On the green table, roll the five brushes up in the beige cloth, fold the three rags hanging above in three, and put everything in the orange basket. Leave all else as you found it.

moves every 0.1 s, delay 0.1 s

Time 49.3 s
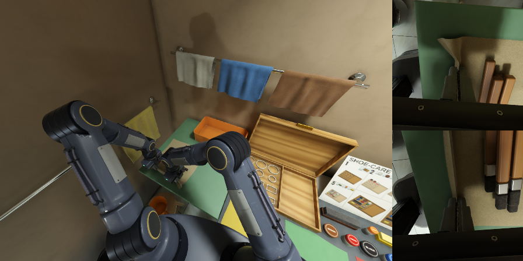C545 R471684331500600500550500587002e519572300 L438684350500600500550500587002e422558312 E515545

R506488506495500503500 L505487507495500503500
R507489508495500503505 L506488508494500503500
R506490509494500503500 L506490509494500504500
R506491509494500503500 L506491509494500504500
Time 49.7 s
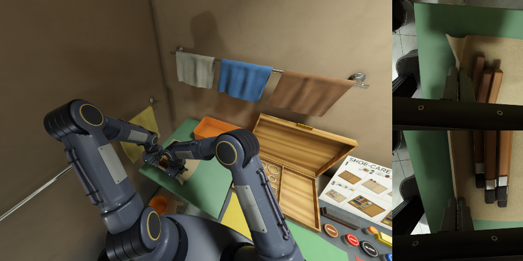C545 R473679334496600494550507586002e526571303 L440679353497600493550508586002e424558313 E515545

R507493509494500504500 L506493509494500504500
R508493509494500504500 L507493510494500503500
R508493510494500504500 L508493510494500504500
R507493510494500503500 L507493510494500504500
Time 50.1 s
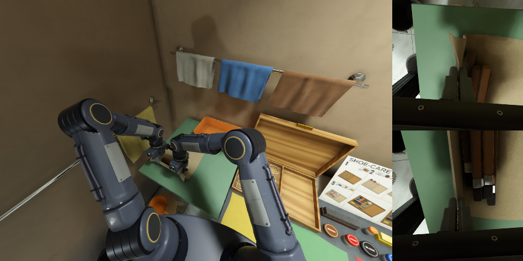C545 R475676339490598485549518585002e532574307 L443676357491598484549518585002e427560317 E515545

R508494510493500503500 L507494510494500504500
R508494510493500504500 L507494511494500504500
R508494511493500504500 L507493511494500504500
R508494510494500504500 L507493511493500504500
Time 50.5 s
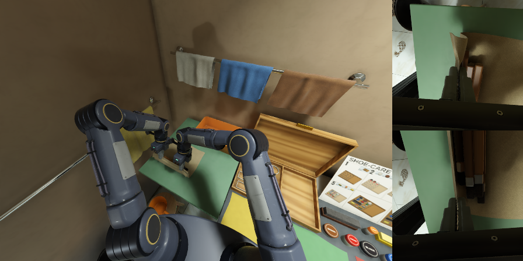C545 R478673343485596475548529583002e537579311 L446673362486596475548528583002e431564323 E515545

R507494510494500504500 L507494511493500504500
R508494510494500504500 L507495510494500504500
R506496506 L505496506
R503499501498500501500 L502498502499500501500
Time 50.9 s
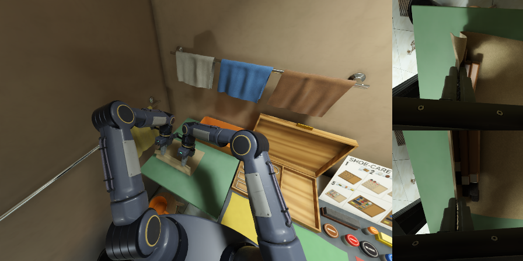C545 R481671348480592467546539580002e541584314 L448671367481592466546539580002e436569329 E515545

hold
hold
hold
hold
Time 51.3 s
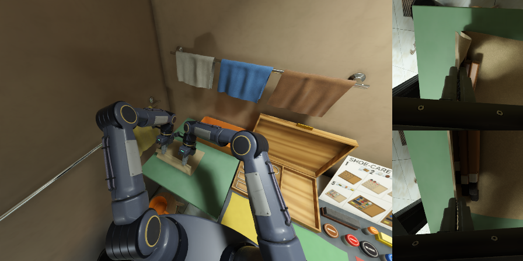C545 R481671349479591465546541579002e541586315 L449671368480591465546540579002e437570330 E515545

R503495502 L502495502
R504491505501500499500 L504492505501500500500
R506491507 L505491507
R506492507501500499500 L505491507501500500500
